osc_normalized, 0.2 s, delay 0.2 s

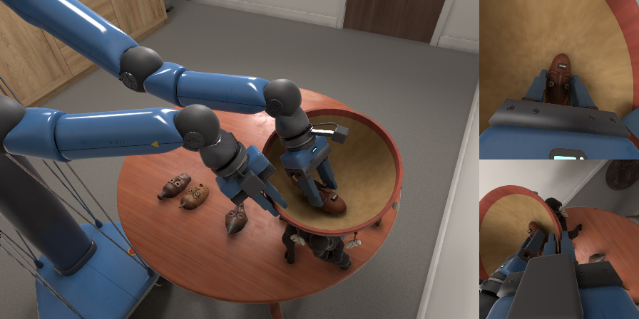R 758 178 1027, 54 20 -82, -42 -78 -47, 13. L 814 285 981, 50 -9 -86, -16 -99 1, 47. Camera 934 -159 1557, -41 55 -72, 85 53 -8

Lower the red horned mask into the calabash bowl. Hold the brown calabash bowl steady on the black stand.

[0.000, 0.000, 0.000, 0.000, 0.000, 0.000, 0.79, 0.001, 0.004, -0.005, 0.000, 0.000, 0.000, -0.30]
